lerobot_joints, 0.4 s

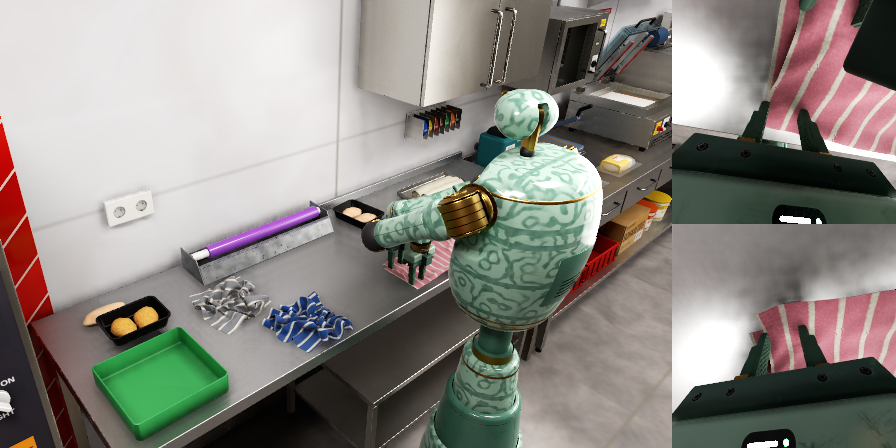R joints 57 9 -84 64 86 -90 -96, 453 -38 14, 0 0 -100, 0 -100 0, 40. L joints 58 7 -99 85 84 -90 111, 338 -19 15, 0 0 -100, 0 -100 0, 40. Torso joints 549. Base. Camera -653 1283 1105, 64 -59 -48, -67 -74 3
{"right_j1.pos": 56.6, "right_j2.pos": 8.5, "right_j3.pos": -84.2, "right_j4.pos": 64.3, "right_j5.pos": 85.6, "right_j6.pos": -90.3, "right_j7.pos": -95.6, "right_grip.pos": 36, "left_j1.pos": 58.2, "left_j2.pos": 7.5, "left_j3.pos": -98.8, "left_j4.pos": 85.2, "left_j5.pos": 84.5, "left_j6.pos": -90.2, "left_j7.pos": 111.2, "left_grip.pos": 36, "t1.pos": 549.2, "forward.pos": 0.0, "left.pos": 0.0, "turn_left.pos": 0.0}

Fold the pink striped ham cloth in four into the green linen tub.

{"right_j1.pos": 56.3, "right_j2.pos": 8.4, "right_j3.pos": -84.3, "right_j4.pos": 63.7, "right_j5.pos": 85.2, "right_j6.pos": -89.7, "right_j7.pos": -96.1, "right_grip.pos": 30, "left_j1.pos": 57.9, "left_j2.pos": 7.4, "left_j3.pos": -98.9, "left_j4.pos": 84.7, "left_j5.pos": 84.1, "left_j6.pos": -89.9, "left_j7.pos": 111.0, "left_grip.pos": 30, "t1.pos": 548.7, "forward.pos": -0.1, "left.pos": -0.2, "turn_left.pos": 0.0}
